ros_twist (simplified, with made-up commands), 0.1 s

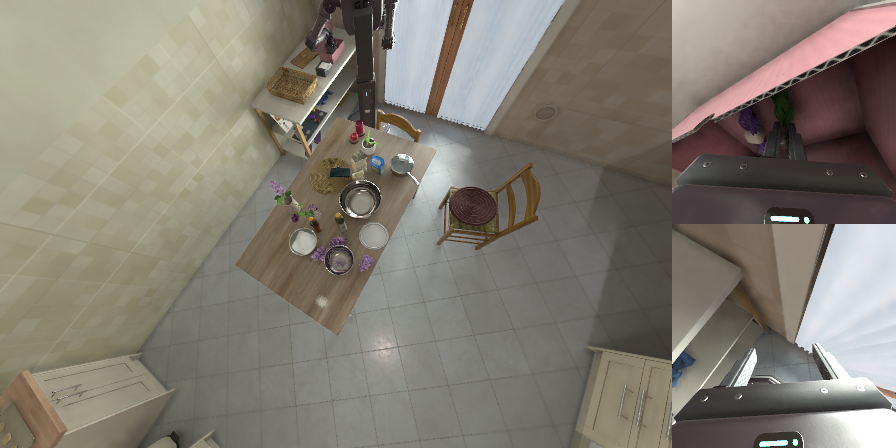R 401 -213 147, 53 5 -85, 9 -100 0, 80. L 433 303 33, 35 5 -93, -35 93 -8, 8. Base. Camera -2033 103 1544, 36 14 -92, -4 -99 -16

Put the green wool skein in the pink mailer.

right_twist: {linear: {x: 0.000, y: 0.000, z: 0.000}, angular: {x: 0.00, y: 0.00, z: 0.00}}
right_gripper: {position: 0.080}
left_twist: {linear: {x: -0.001, y: 0.008, z: -0.011}, angular: {x: 0.00, y: 0.00, z: 0.00}}
left_gripper: {position: 0.045}
cmd_vel: {linear: {x: 0.000, y: 0.000}, angular: {z: 0.00}}
